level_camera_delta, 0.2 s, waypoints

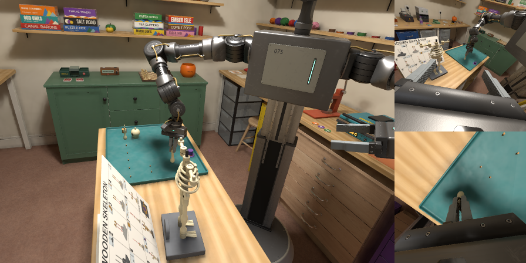R -72 608 984, -4 99 -13, -96 0 27, 7. L 384 259 538, -80 28 54, 56 0 83, 110. Base. Camera 726, 3 45 89, 100 -8 0

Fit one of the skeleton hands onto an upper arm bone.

R505499504501481500493 L500500500 B500500500
